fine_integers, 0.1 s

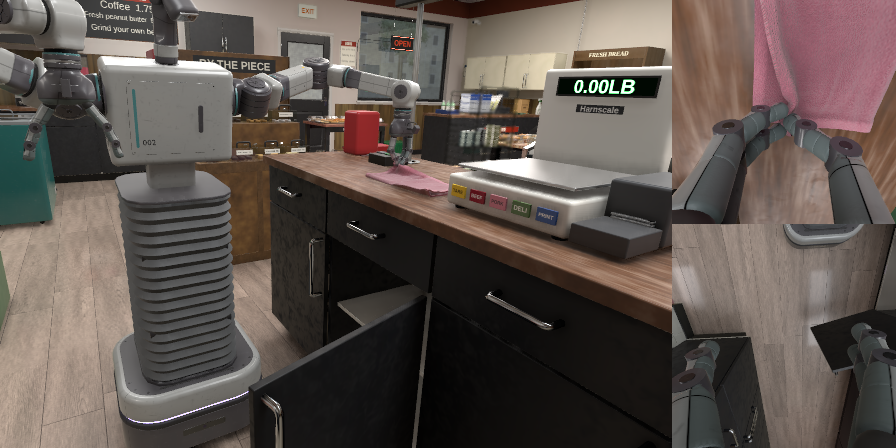R 489 -251 1059, 0 0 -100, 0 100 0, 126, tips 0 -75 146, 12 74 147, -12 74 147. L 269 719 955, 0 0 -100, 2 -100 0, 0, tips 0 8 146, 12 -4 147, -12 -4 147. Camera 1464 -238 1185, -82 49 -30, 50 86 3
48900,-25107,105897,-10,-31403,41,12610,0,-7491,14558,1152,7365,14673,-1151,7365,14673,26861,71875,95481,31403,295,-71,0,0,777,14571,1152,-386,14721,-1151,-415,14705

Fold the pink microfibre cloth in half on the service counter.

48888,-25088,105910,-12,-31398,43,12610,0,-7487,14560,1152,7360,14675,-1151,7360,14675,27065,71523,96085,31386,286,-71,0,0,-2560,12275,1152,2400,13000,-1152,2278,13062
